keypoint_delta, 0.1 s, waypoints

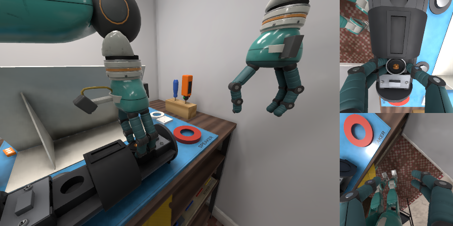R 201 91 252, 0 100 -1, 100 0 -7, 66, tips 0 -42 145, 12 41 147, -12 41 147. L -77 169 220, 1 100 3, -70 -1 71, 39, tips 0 29 146, 12 -27 146, -12 -27 147. Base. Head -9 23. Camera 1077, 0 39 92, 100 0 0

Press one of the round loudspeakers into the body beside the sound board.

R500500501497500498506499499t500500500i500501500m500500500 L500500500493500507507501493t500505500i500493500m500494500 B500500500 E500499
